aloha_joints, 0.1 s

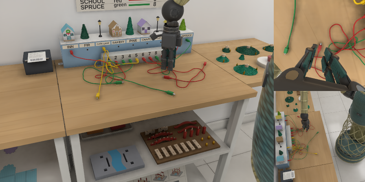R joints 143 39 -8 121 -66 -28 24, 554 -466 870, -1 -1 -100, 12 -99 0, 26. Torso joints 680. Camera 226 452 1299, 40 -76 -51, -88 -48 2
[2.488, 0.686, -0.137, 2.109, -1.152, -0.483, 0.421, 0.23, 0.680]

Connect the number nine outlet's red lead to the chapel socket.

[2.433, 0.662, -0.162, 2.118, -1.200, -0.404, 0.457, 0.23, 0.679]
